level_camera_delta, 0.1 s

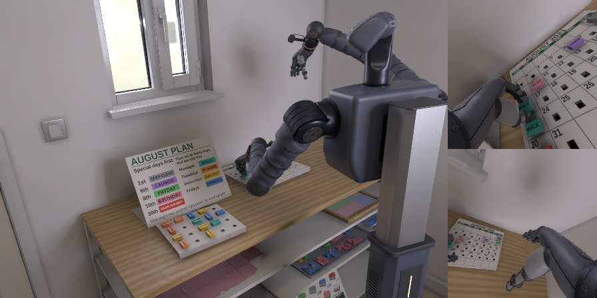R 334 229 1572, 0 100 0, -29 0 96, 96, tips 15 -12 123, 21 106 124, 4 106 125, -13 107 122, -28 104 102. L 70 693 1526, -4 100 6, 59 7 -81, 18, tips 15 -30 124, 24 -63 126, 7 -64 125, -10 -43 56, -22 -41 51. Base. Camera 745, -2 34 94, 100 6 0

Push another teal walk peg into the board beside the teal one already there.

R500500500 L500502500500500500485t501493498i500504499m500503499r500500501l500500500
